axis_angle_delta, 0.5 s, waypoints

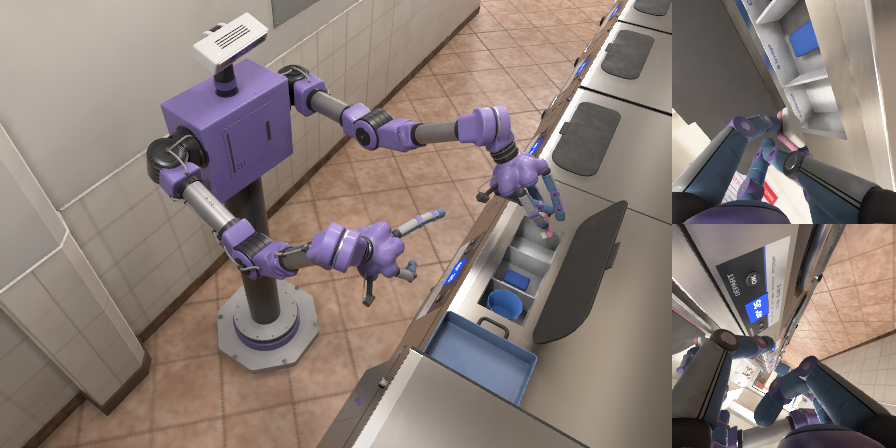R 726 -77 1294, 17 73 -66, -94 31 11, 60, tips 0 -32 179, -26 0 113, 0 48 178, -139 0 161. L 940 196 1357, 70 7 -71, -63 -42 -66, 0, tips 0 -26 162, 20 0 182, -1 -35 190, -37 -4 190. Camera 1054 -734 2217, -42 51 -75, 76 65 1

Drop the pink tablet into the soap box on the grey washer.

right position: 0.0 0.0 0.0; gripper: 6.0; thumb: 0.0 0.0 0.0; index: 0.0 0.0 0.0; middle: 0.0 0.1 0.0; ring: -0.1 0.0 -0.1
left position: 0.1 0.1 -0.5; rotation: 0.19 -0.10 0.98 0.8; thumb: 0.0 -0.3 -0.3; index: -0.5 0.0 -0.2; middle: 0.0 0.3 -0.1; ring: 0.7 0.0 -0.2
